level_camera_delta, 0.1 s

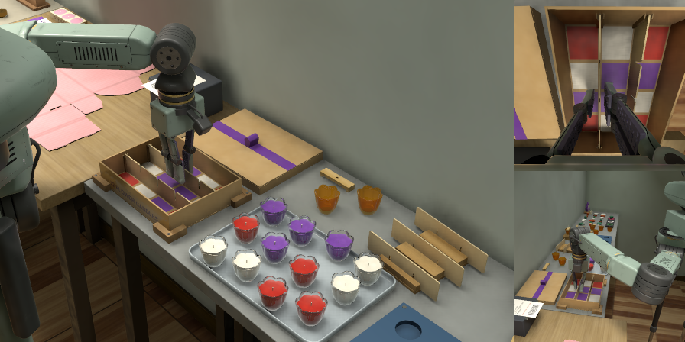R -138 837 1200, 0 100 0, -75 0 -66, 16. Base. Camera 877, 0 58 82, 100 0 0

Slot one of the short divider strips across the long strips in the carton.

R500481501 B500500500
